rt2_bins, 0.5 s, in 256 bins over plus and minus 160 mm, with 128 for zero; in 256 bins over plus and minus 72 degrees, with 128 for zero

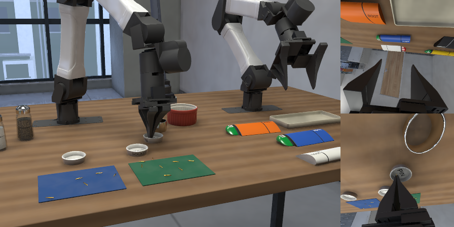R 293 -103 19, 25 -1 -97, -7 100 -3, 1. L 293 310 123, 76 -11 -64, 15 99 1, 75. Camera 1120 -278 301, -93 26 -26, 26 96 0

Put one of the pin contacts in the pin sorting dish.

0 128 128 128 128 128 128 232 128 128 128 128 128 128 0
